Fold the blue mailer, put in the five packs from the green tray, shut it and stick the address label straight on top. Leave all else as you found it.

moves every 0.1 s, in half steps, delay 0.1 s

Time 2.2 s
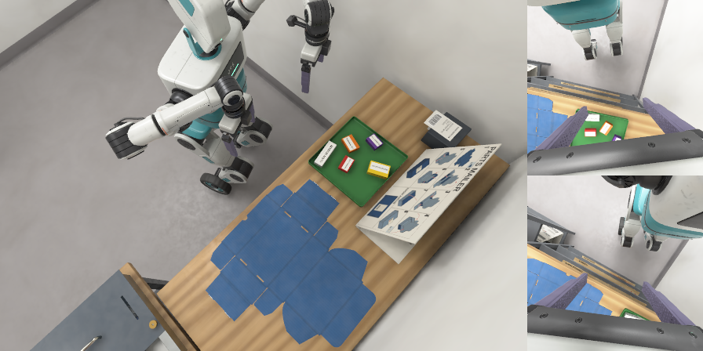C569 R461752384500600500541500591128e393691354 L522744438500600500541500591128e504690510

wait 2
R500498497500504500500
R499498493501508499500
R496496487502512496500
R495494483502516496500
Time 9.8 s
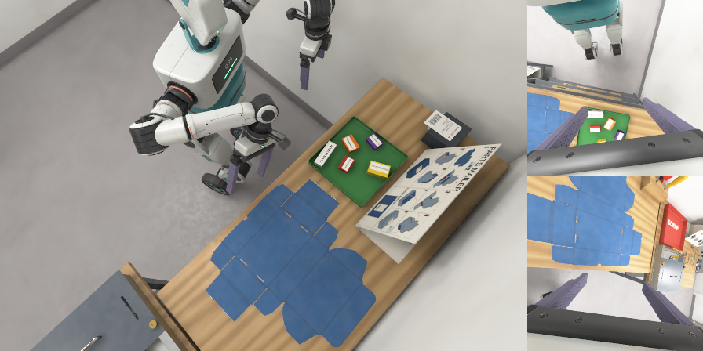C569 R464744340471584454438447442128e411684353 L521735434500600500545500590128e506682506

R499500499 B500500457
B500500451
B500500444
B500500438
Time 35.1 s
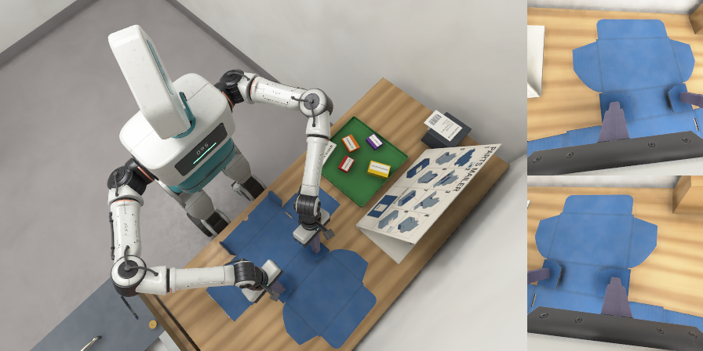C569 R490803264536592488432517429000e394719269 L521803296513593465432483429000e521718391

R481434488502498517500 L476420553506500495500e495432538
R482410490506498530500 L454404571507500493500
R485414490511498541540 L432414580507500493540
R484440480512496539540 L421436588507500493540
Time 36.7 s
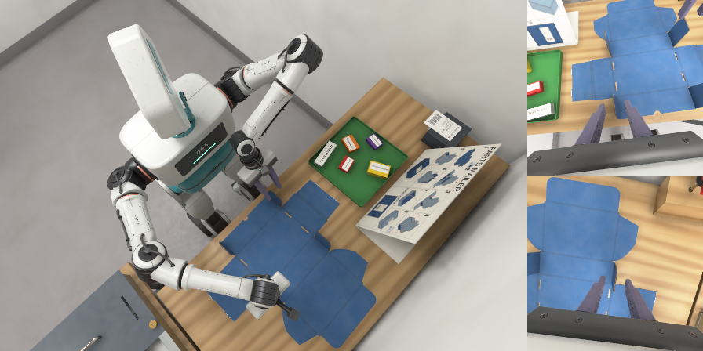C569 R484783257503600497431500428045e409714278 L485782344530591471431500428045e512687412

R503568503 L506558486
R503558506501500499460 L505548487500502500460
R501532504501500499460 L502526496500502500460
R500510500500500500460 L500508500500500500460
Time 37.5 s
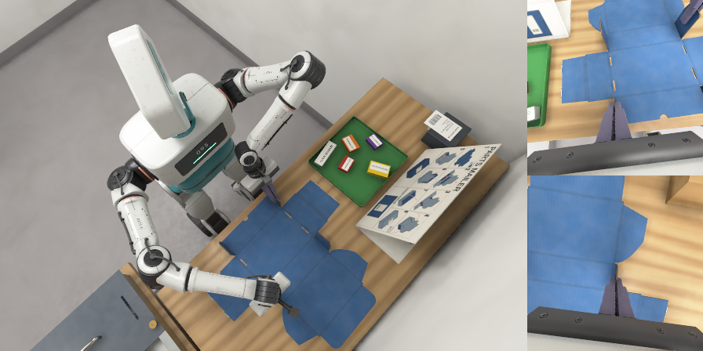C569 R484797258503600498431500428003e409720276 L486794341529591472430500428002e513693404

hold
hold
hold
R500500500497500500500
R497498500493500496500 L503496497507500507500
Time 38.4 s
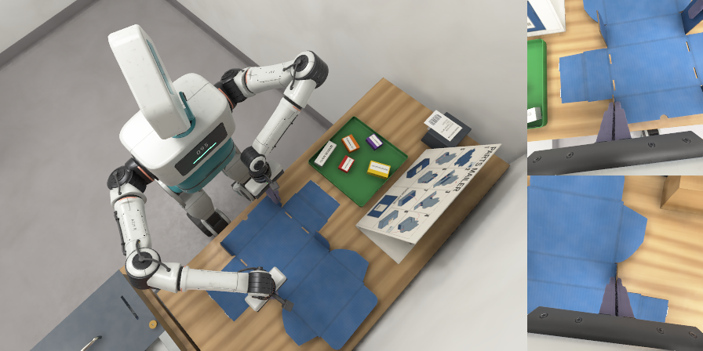C569 R483795259512599488430500428002e402716273 L488793340519597482430500428002e516696406

R484492509467500468500e435460495 L520498484540498539500
R483494511467498465500e442478494 L520500484541498541500
R483498514469498466500e450510484 L520504484541498541500
R483500514470498471500e465526483 L518508484538500538500
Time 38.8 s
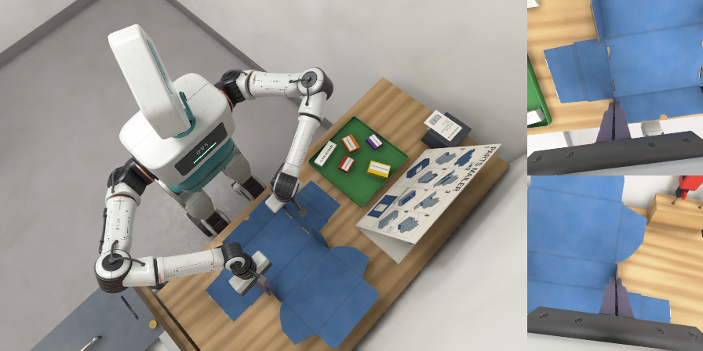C569 R480793262536586465430500428002e387708271 L492792335488599511430500428002e520708398

R486502511474500475500e479526487 L518510484536500535500
R488504508479500481500e490522490 L515508486532500531500
R493504507488498487500e497516494 L512508489527500526533
R496504504495498494500 L506506495517500515500
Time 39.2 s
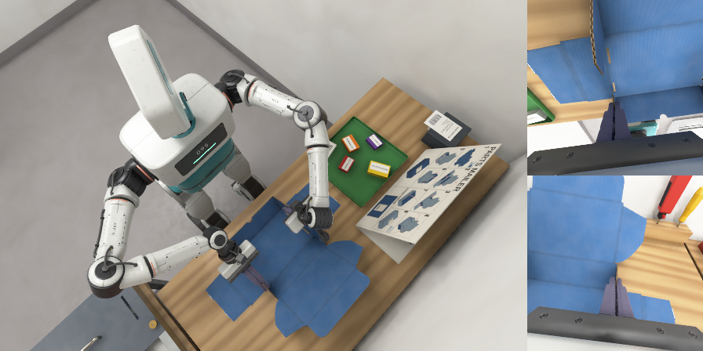C569 R477792264553567448430500428002e382714268 L496793332462585537430499428002e516723381

hold
hold
hold
hold
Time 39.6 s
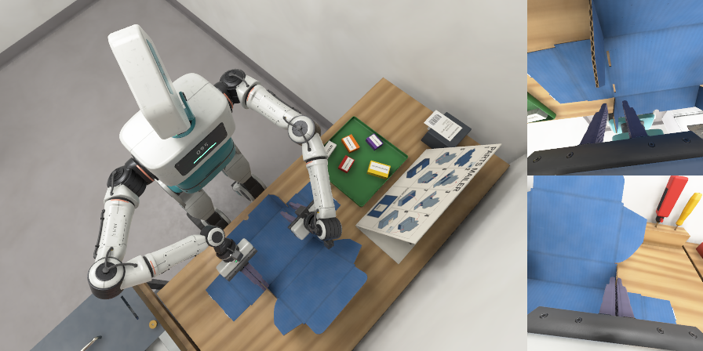C569 R477792265555564447431500428002e381715268 L496794331456579543430500428035e512728375

L501496499500500500500
L513468493496506498500
L523436487489516497500
L517440495476534492500
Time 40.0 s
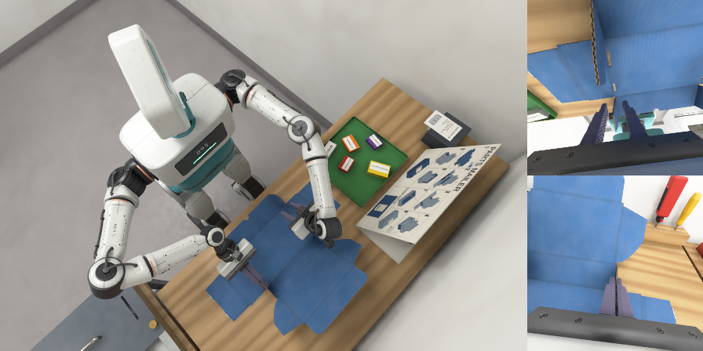C569 R477792265555565447431500428002e381715268 L498791331457580542429499430035e512727375

L503462509465552489500
L494472517456562489540
L488472517451570486540
L485472517448574486540
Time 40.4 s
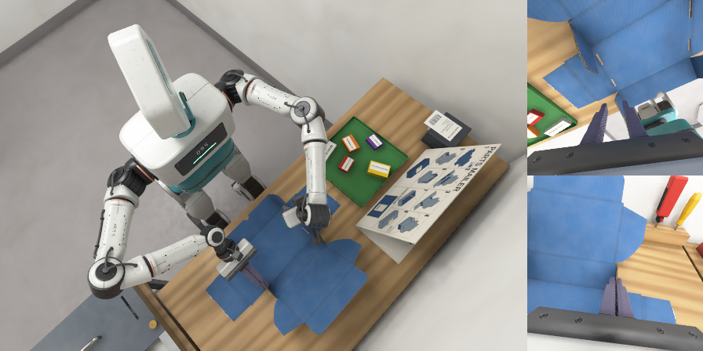C569 R477792265555565447431500428002e381715268 L499781332477592532408491461035e515714385

L482472516448574486540
L481480515452576484540e525476591
L478498515461580482540e520490574
L477520513471578478538
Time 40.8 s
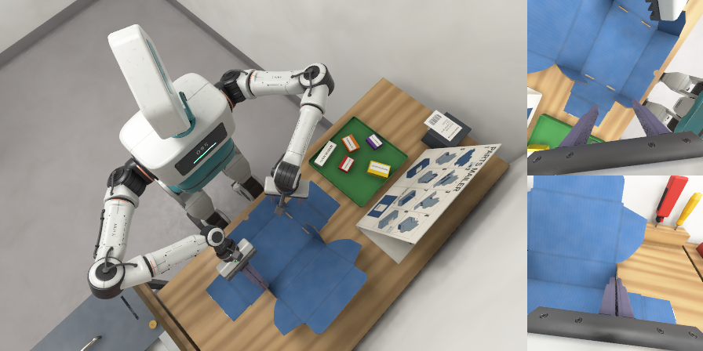C569 R477792265555565447431500428002e381715268 L496775335500600499402500520087e522705405

L478536512481572477500
R499504501 L484534509491554481500
L493518504496524490500
hold
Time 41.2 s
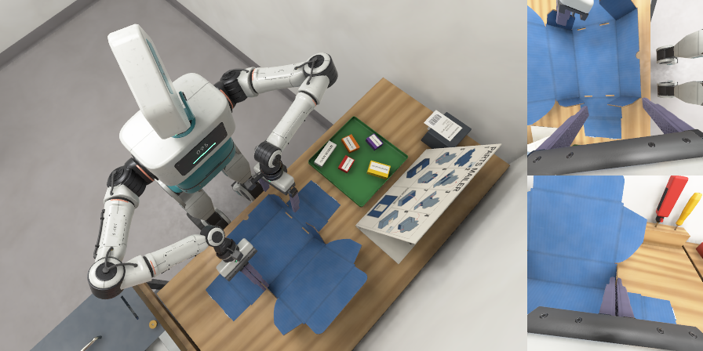C569 R477792265555565447431500428002e381715268 L491781337511597480428522565125e525707413

hold
L501524499501500501500
L504544496
L512532486
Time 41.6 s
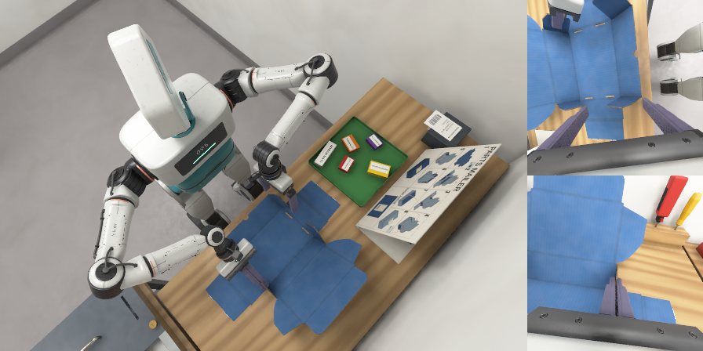C569 R477792265555565447431500428002e381715268 L491783337512597479429523567125e526708413

L521506478
L526486473
L531476471e495492494
L535476467e493490493
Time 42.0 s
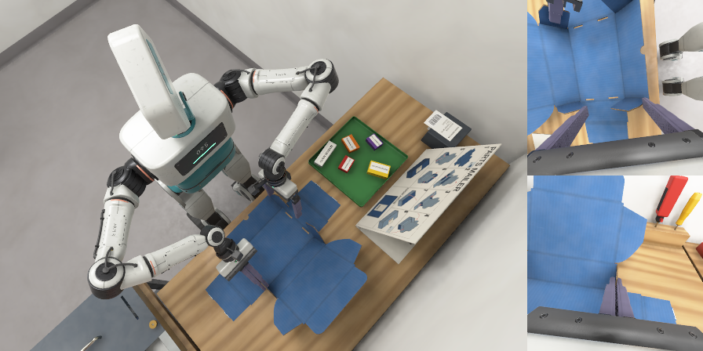C569 R477792265555565447431501428002e381715268 L495786333511597480429522567126e526711411

L535480464
L535488464
L534498466
L534506469
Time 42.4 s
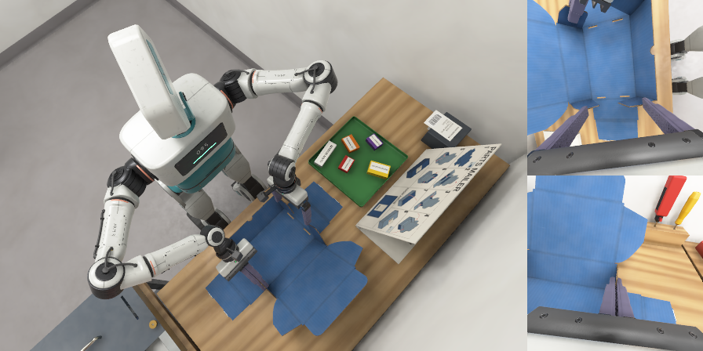C569 R477792265555565447430501429002e381715268 L502781326511597480429522567126e525710408

L531512471500500500500
L525518477505502506500
L518520484510502510500
L509514492507500507500
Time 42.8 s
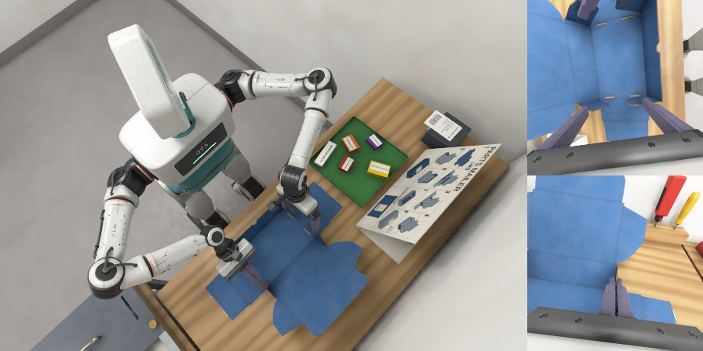C569 R477792265555565447430501429002e381715268 L508783320508598482429518568126e525713404

L503508497
hold
hold
L509512495504504502500
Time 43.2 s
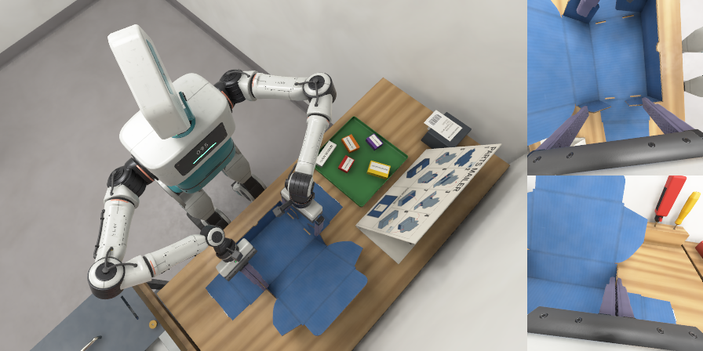C569 R477792265555565447430501429002e381715268 L509784319504599486429513569125e524714401

R501504501499498501524 L513520491508506506500
L509516492505504506500
L504512499501502501500
hold
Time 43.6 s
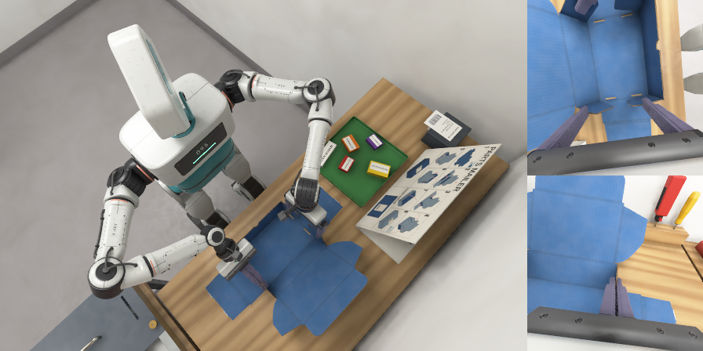C569 R477793265555565447430501429006e381715268 L511785318500599490430507571126e524716398

R500500500497498500500
hold
hold
hold
R499496501
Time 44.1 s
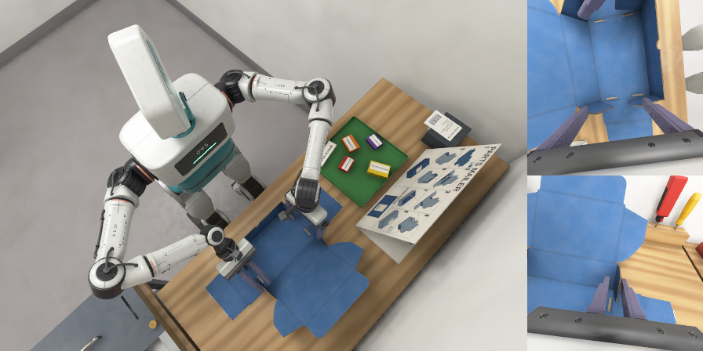C569 R477793265555564447431500428026e381715268 L512785317500599489431508572126e524716398

R482478516 L491508511504500504500
R460460527503500503500 L485506517508500506500
R433456516511502512500e426478503 L481506521510502507500
R412460494521504522500e398488505 L479508522510502507481
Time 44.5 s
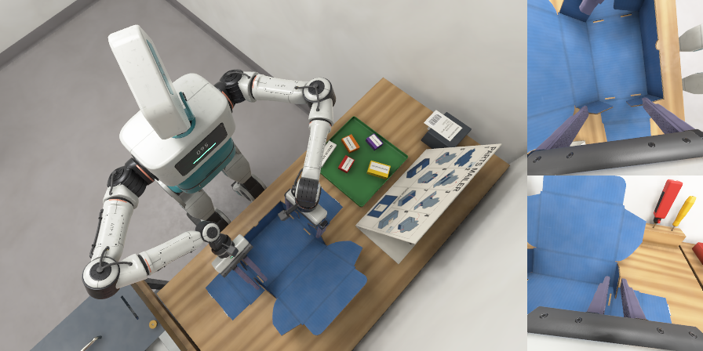C569 R472788268555565447431500428026e377713268 L511785318499600491430505572126e524716398

R405474469529504531500 L482512516
R405488452536504535474 L488518508501500501460
R410502442536502535500 L494522505500500500470
R417518441532502531500 L498520504500500500466
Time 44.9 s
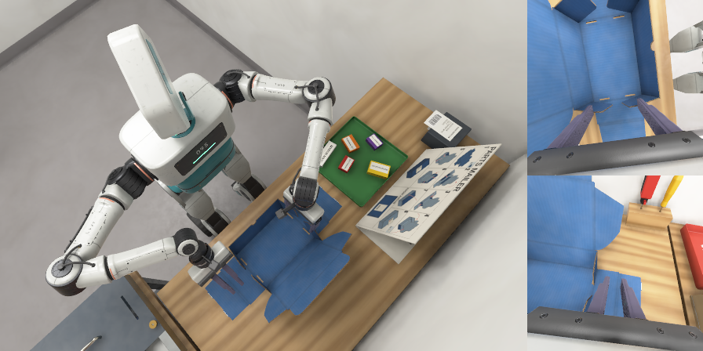C569 R452782263538584461429500430026e355712270 L508785321497600494431502572092e524716399

R435546440521502519500 L498522504500500500500
R455570441508502509500 L498522504500500500479
R471572448501502504500 L497524506506500503500
R481558460 L496520504508500506500
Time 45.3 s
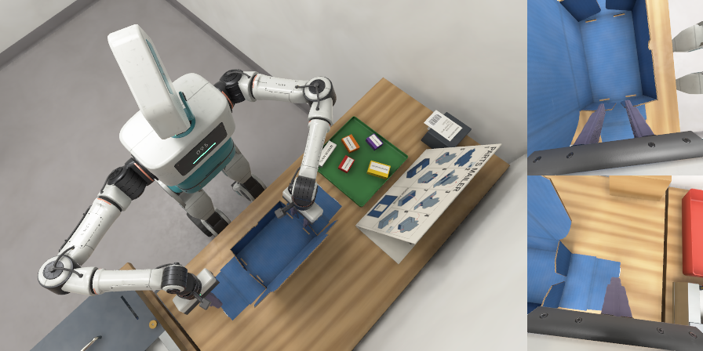C569 R438791250525594476428501430000e346720270 L508787321497600492431504572041e525717400

R491532476 L496520504505500506500
hold
R501502499 L497518503503500503500
hold
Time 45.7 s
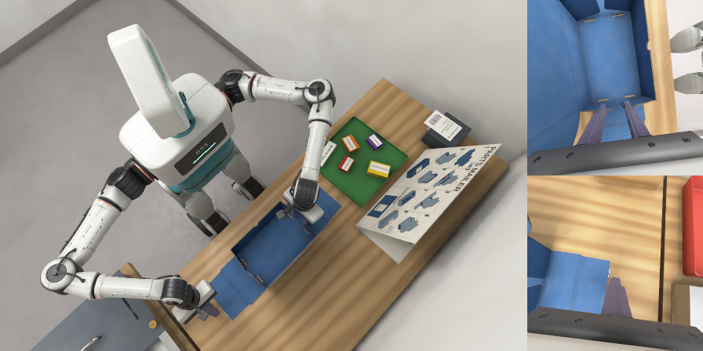C569 R435799244524594475428500431000e345723270 L507788321495600495431501572041e524718399

hold
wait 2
R503500497
hold
hold
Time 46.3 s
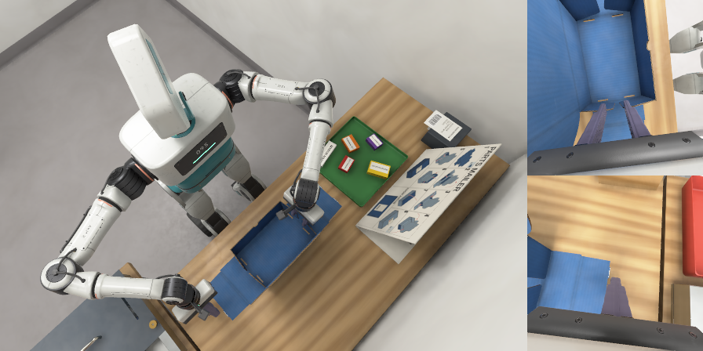C569 R435799244524594475428500431000e345723269 L507788321495600495431500572041e524718398

L498518504
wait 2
R503518500500498500500e502520496 L499518501499500499496
R500532500e499526496 L499518499493500493490
R499532499e500518497 L501520499489498488500
